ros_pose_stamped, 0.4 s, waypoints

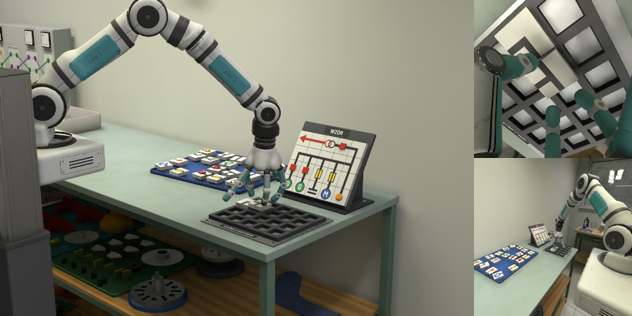R 522 -348 921, 0 8 -100, 1 -100 -8, 55, tips 0 -38 147, 113 -37 129, 20 27 147, -20 28 147, -109 -35 133. Base. Camera -882 -1652 1574, 68 68 -27, 70 -71 -1
pose: {position: {x: 0.5218, y: -0.3479, z: 0.9212}, orientation: {x: -0.999, y: -0.005, z: -0.001, w: 0.038}}
gripper: {position: 0.0548}
thumb: {thumb_x: 0.0000, thumb_y: -0.0382, thumb_z: 0.1471}
index: {index_x: 0.1129, index_y: -0.0371, index_z: 0.1289}
middle: {middle_x: 0.0199, middle_y: 0.0271, middle_z: 0.1471}
ring: {ring_x: -0.0203, ring_y: 0.0277, ring_z: 0.1470}
little: {little_x: -0.1088, little_y: -0.0352, little_z: 0.1329}
base: {forward: 0.0000, left: 0.0000, turn_left: 0.000}

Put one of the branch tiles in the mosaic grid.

pose: {position: {x: 0.5211, y: -0.3419, z: 0.9215}, orientation: {x: -1.000, y: -0.005, z: 0.000, w: 0.000}}
gripper: {position: 0.0301}
thumb: {thumb_x: 0.0000, thumb_y: -0.0239, thumb_z: 0.1462}
index: {index_x: 0.1134, index_y: -0.0369, index_z: 0.1284}
middle: {middle_x: 0.0126, middle_y: 0.0180, middle_z: 0.1463}
ring: {ring_x: -0.0130, ring_y: 0.0180, ring_z: 0.1461}
little: {little_x: -0.1129, little_y: -0.0365, little_z: 0.1285}
base: {forward: 0.0002, left: -0.0001, turn_left: 0.000}
